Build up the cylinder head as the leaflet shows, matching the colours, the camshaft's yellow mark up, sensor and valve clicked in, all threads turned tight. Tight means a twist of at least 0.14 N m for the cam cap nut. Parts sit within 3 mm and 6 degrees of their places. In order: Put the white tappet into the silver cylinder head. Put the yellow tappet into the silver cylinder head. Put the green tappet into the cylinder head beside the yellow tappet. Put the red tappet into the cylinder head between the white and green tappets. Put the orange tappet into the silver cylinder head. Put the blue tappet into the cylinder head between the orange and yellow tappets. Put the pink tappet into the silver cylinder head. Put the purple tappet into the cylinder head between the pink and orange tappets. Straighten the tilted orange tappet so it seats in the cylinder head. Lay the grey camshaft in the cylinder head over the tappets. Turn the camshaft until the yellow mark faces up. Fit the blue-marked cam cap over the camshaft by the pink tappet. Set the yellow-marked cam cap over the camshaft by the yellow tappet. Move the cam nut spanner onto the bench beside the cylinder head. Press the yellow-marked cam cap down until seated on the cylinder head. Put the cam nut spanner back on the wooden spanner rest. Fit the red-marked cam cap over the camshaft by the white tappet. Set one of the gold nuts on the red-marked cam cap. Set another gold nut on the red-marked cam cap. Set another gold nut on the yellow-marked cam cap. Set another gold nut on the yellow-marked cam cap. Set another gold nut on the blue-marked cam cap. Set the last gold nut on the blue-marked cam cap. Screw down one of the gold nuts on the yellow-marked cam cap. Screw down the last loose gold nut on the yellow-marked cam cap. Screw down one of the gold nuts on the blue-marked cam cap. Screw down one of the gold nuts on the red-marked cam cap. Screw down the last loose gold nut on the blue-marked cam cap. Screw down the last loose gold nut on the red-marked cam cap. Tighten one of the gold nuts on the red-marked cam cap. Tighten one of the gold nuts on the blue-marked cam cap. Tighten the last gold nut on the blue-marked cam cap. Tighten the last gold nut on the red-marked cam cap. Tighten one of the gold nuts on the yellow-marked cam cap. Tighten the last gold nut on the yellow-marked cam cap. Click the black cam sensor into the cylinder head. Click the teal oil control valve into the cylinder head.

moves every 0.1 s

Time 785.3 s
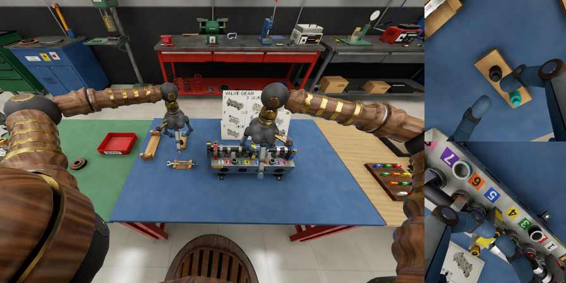C548 R550631356501600500401501512007t500487662i637500666m500513662r362500665e643567311 L453652399500600500401500485024t500522663i646500658m500478663r354500658e368565340 E510548

R500499499500528500500i494500504m500471472r507500505
R500499499500527500500i498500501r505500503
R500499499500527500500
R500499499500524500500e500500501
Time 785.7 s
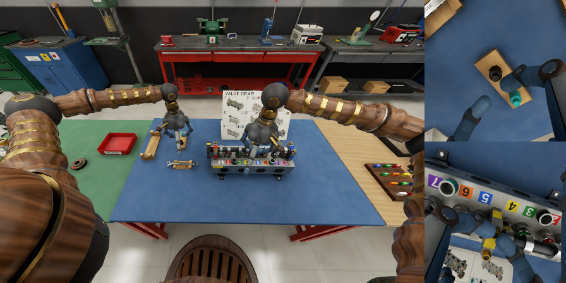C548 R551632356501600500414501551007t500487662i625500673m501514662r375500673e644566310 L453652399500600500401500485024t500522663i646500658m500478663r354500658e368565340 E510548

R500499499500520500500i504500498
R500500498501518500500
R499500498501516500500t500520482m496470471r495500497
R499500498500515501500e499498500
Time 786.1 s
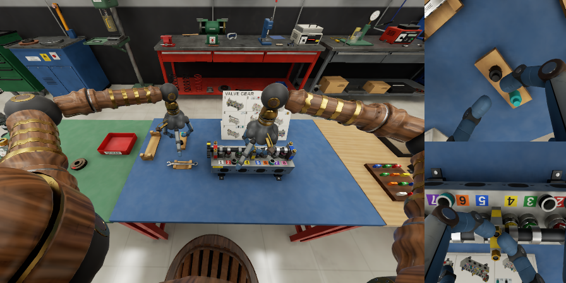C548 R551632356501600500431500573008t500487663i628500671m504514663r376500674e644566310 L453652399500600500401500485024t500522663i646500658m500478663r354500658e368565340 E510548

R499500498500514501500i499500500
R499500498500512500500
R499500498500510500500i497500502m493470470
R498500498500508500500i495500503
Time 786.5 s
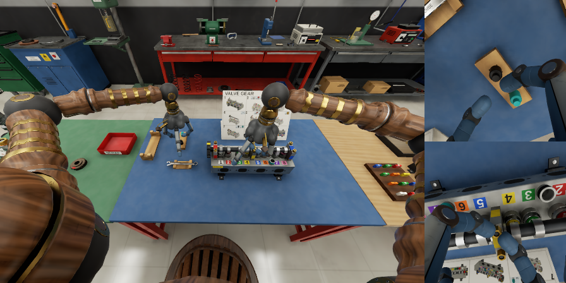C548 R551631356501600500446500584008t500487663i627500672m505514663r372500672e644565310 L453652398500600500401500485024t500522663i646500658m500478663r354500658e368565340 E510548

R498500498500507500500
Ri498500501m492470470
Rt501521481i499500500
hold
Rt501521481i498500501
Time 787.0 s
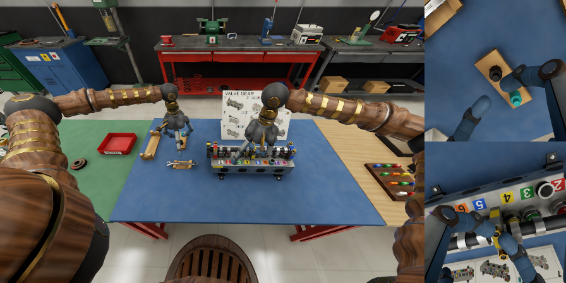C548 R551631356501600500451500587008t500487663i622500675m505514663r372500672e643565310 L453652399500600500401500485024t500522663i646500658m500478663r354500658e368565340 E510548

Rt501516486i498500501m493476478
Rt500506496i499500500m497491494
R499499498t500499500i501500500m500501500
R499498498t500498500i502500499
R499497499t500497500m500502500
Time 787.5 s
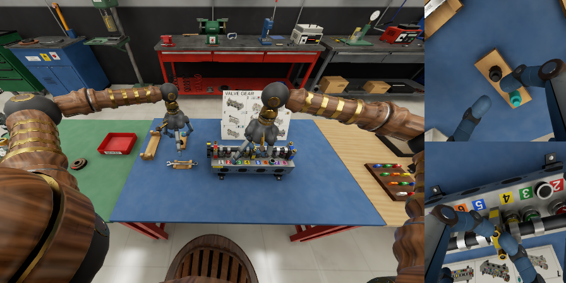C548 R550631356501600500451500587010t500485663i622500674m505515663r372500672e644565310 L453652399500600500401500485024t500522663i646500658m500478663r354500658e368565340 E510548

R500492499500500500500t500497500m500503500
R501486499500499500500t500495500i504500497m499506500r497500498
R501485500500490500500i514500491m498505500r492500495
R501487502500479500500i516500489m497503500r493500495
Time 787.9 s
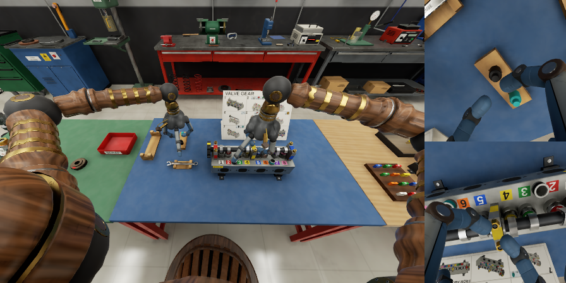C548 R550626356501600500442500582021t500480663i631500669m503520663r368500669e643563310 L453652399500600500401500485024t500522663i646500658m500478663r354500658e368565340 E510548

R501489504500470500500i515500489m497501500r489500491e498496502
R501490505500465500500i511500492e497498503
R501492507500462500500i508500494e496500504
R501494508500460500500m499500500e495502505
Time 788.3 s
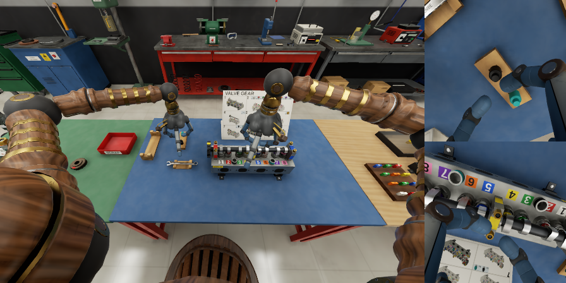C548 R551622360500600500408500540021t500479663i645500658m501520663r364500666e643561311 L453652399500600500401500485024t500522663i646500658m500478663r354500658e368564340 E510548

R500496508500459500500e494505506
R500498509500459500500e496506505
R501500509500459500500e497506504
R501502508501459500500e496505504
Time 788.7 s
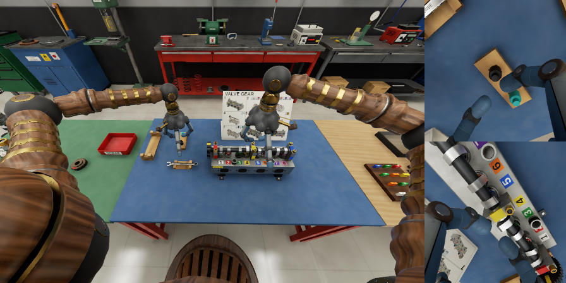C548 R551622364500600499402500478021t500479663i646500658m500520663r364500666e641564313 L453652399500600500401500485024t500522663i646500658m500478663r354500658e368565340 E510548

R500505507501461500500e496507504
R500506507500463500500e495508505
R501508505500468500500e497507504
R501509502501475500500
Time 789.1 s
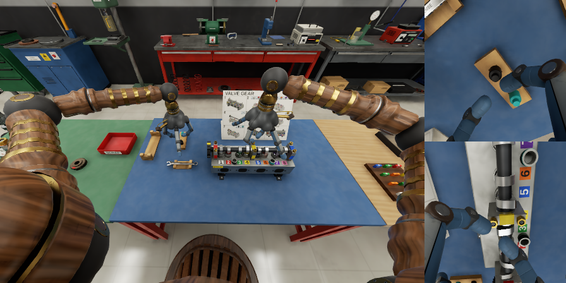C548 R551625367500600499426500432021t500479663i646500658m500520663r364500666e640566314 L453652398500600500401500485024t500522663i646500658m500478663r354500658e368565339 E510548

R501509501501484500500
R501508500501492500500
R500505499500497500500
R500501498500499500500
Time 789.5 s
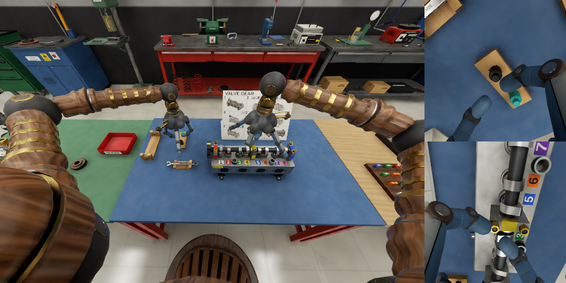C548 R551628367500600500435500424021t500479663i646500658m500520663r364500666e640568314 L453652398500600500401500485024t500522663i646500658m500478663r354500658e368565340 E510548

hold
R501499499
hold
R501502499500498500500
R500505500501496500500
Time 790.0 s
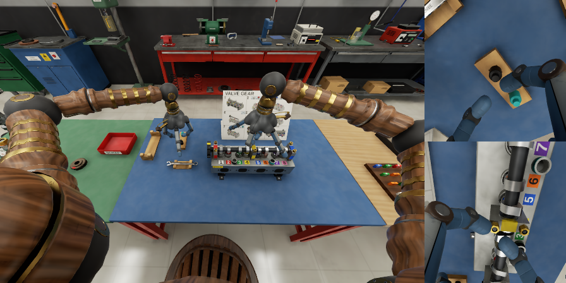C548 R551628367500600500436500423021t500479663i646500658m500520663r364500666e640569314 L453652399500600500401500485024t500522663i646500658m500478663r354500658e368565340 E510548

R500507500501497500500
R500507499
hold
hold
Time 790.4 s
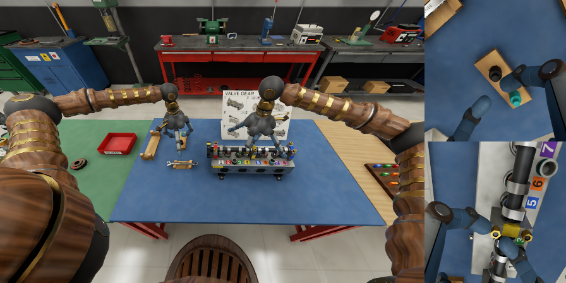C548 R551631368500600500438500421021t500479663i646500658m500520663r364500666e640570314 L453652398500600500401500485024t500522663i646500658m500478663r354500658e368565340 E510548

R501500499
hold
hold
hold
Rt500505500m500495500r490500491
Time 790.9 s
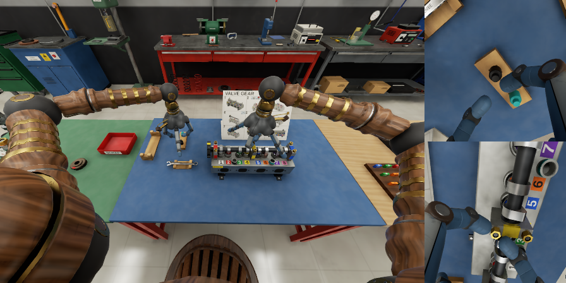C548 R551631368500600500438501421021t500480663i646500658m500520663r364500666e640570314 L453652398500600500401500485024t500522663i646500658m500478663r354500658e368565340 E510548

R500500498
Rt500505500m500495500
Rt500505500m500495500
Rt500503500m500495500
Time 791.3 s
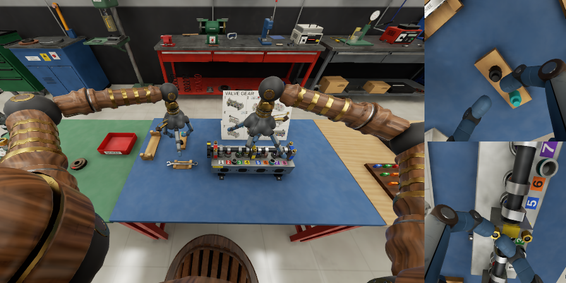C548 R551631368500600500438501421010t500486664i646500658m500515664r360500663e640571314 L453652398500600500401500485024t500522663i646500658m500478663r354500658e368565340 E510548

R500499499500502501500t500501499m500499499
R500500499500513501500t500508492i498500501m500487489r496500497
R501500499500524500500t500516485i495500504m500477478r499500500e499500501
R501499499500530500500t500521482i492500506m499470471r504500503
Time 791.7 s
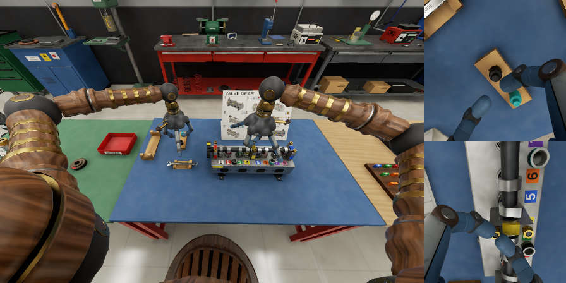C548 R551632368500600500421500439007t500487662i642500661m500513662r358500662e640571314 L453652398500600500401500485024t500522663i646500658m500478663r354500658e368565340 E510548

R500499499500531500500t500519483i492500506r509500507
R500499499500531500500t500519483i492500506r508500506e498500502
R500499499500531500500i492500506r505500503
R500499499500531500500i492500505r502500501
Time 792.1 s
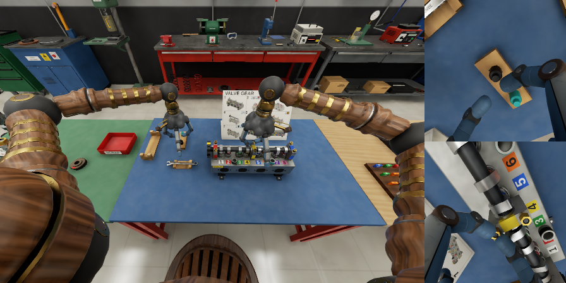C548 R551631368500600500402500482007t500487662i632500668m500513662r372500672e640570314 L453652398500600500401500485024t500522663i646500658m500478663r354500658e368565340 E510548

R500499499500530500500i492500505e499502501
R500499499500525500500i492500505r497500498
R500499498500520500500i492500505
R500499498500518501500i491500504e500500500
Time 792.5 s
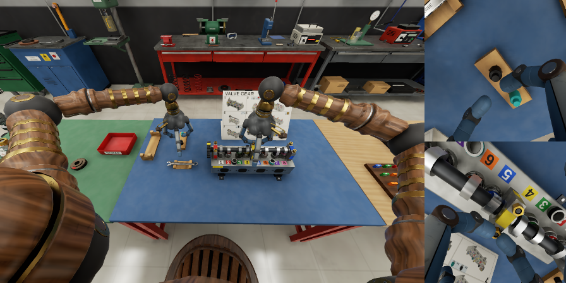C548 R551632368500600500402500518007t500487662i623500674m502514663r374500673e640571314 L453652398500600500401500485024t500522663i646500658m500478663r354500658e368565339 E510548

R500499498500517501500
R500499498500515500500t500520482i495500502
R500500497500514500500
R499500497500512500500i498500501m494470470r497500498
